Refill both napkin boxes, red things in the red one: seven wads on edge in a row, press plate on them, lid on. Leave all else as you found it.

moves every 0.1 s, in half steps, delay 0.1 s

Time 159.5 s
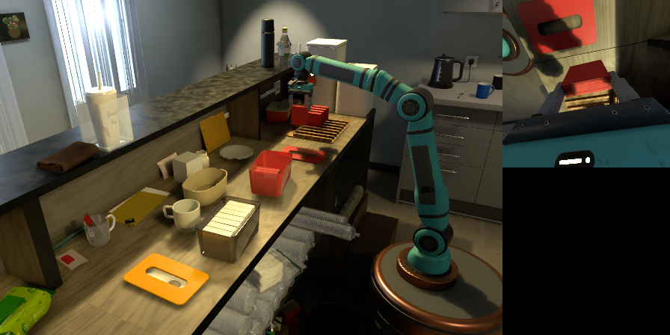C525 R556646719500600500409500542081

R452496365
R452496365500496500500
R451498367499496502500
R452498368499494502500
R452498368
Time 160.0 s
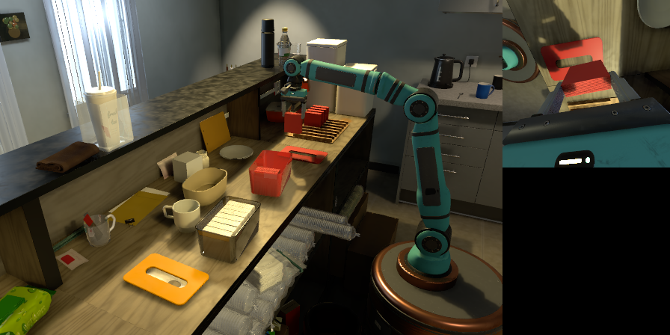C525 R545646690500600501408500539081

R452496368498496499500
R452496368498496499500
R452496368497494501500
R452498368499494502500
R452498368499494502500
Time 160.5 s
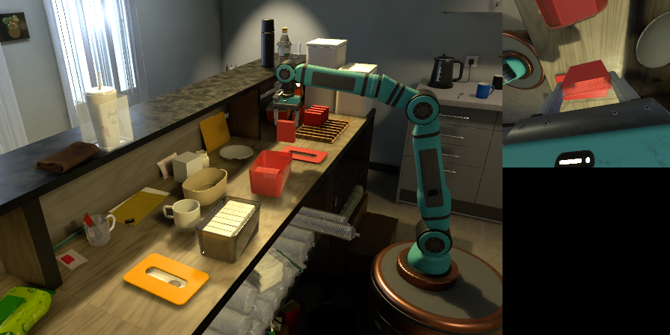C525 R534646662501600500407500536081

R452498368
R452498368499496502500
R452496368497496501500
R453496371498494499500
R453498373
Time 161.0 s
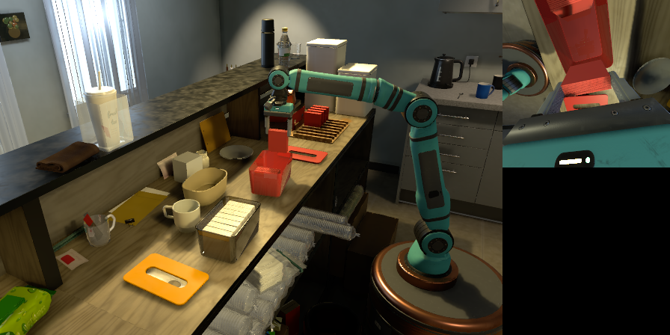C525 R524646634500600501405500533081

R460498388499496502500
R469498411499496502500
R482496444
R492496473
hold
